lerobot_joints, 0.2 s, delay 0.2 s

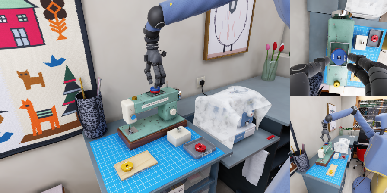R joints 141 -1 -130 85 -55 54 -10, 776 117 1130, 0 1 -100, -100 -8 0, 47, tips 0 -35 177, 15 34 178, -15 34 178. Torso joints 538. Camera -26 539 1447, 84 -38 -40, -44 -90 -7
{"j1.pos": 141.0, "j2.pos": -0.6, "j3.pos": -129.6, "j4.pos": 84.9, "j5.pos": -54.7, "j6.pos": 54.1, "j7.pos": -10.2, "grip.pos": 31, "thumb_x.pos": 0.0, "thumb_y.pos": -35.3, "thumb_z.pos": 176.6, "index_x.pos": 15.2, "index_y.pos": 34.4, "index_z.pos": 178.2, "middle_x.pos": -15.2, "middle_y.pos": 34.4, "middle_z.pos": 178.2, "t1.pos": 537.8}

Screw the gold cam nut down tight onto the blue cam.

{"j1.pos": 140.5, "j2.pos": -5.2, "j3.pos": -128.1, "j4.pos": 79.9, "j5.pos": -56.0, "j6.pos": 56.6, "j7.pos": -9.5, "grip.pos": 22, "thumb_x.pos": 0.0, "thumb_y.pos": -26.6, "thumb_z.pos": 175.1, "index_x.pos": 15.2, "index_y.pos": 27.3, "index_z.pos": 176.7, "middle_x.pos": -15.2, "middle_y.pos": 26.3, "middle_z.pos": 176.7, "t1.pos": 537.8}
